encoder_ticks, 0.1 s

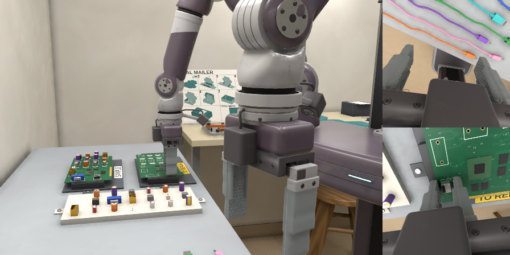R joints 42 20 24 118 0 17 -26, 288 -393 27, 0 0 -100, -29 -96 0, 22. L joints -6 18 14 106 0 43 6, 430 149 132, 0 0 -100, 0 -100 0, 94. Torso joints 651. Base. Camera 688 447 319, -47 -86 -19, -88 48 0
2527,2281,2322,3392,2052,2245,1756,22,1978,2250,2203,3249,2047,2538,2118,94,651,0,0,2048

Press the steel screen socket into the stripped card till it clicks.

2527,2281,2322,3392,2052,2245,1756,27,1978,2251,2203,3249,2047,2538,2118,94,651,0,0,2048
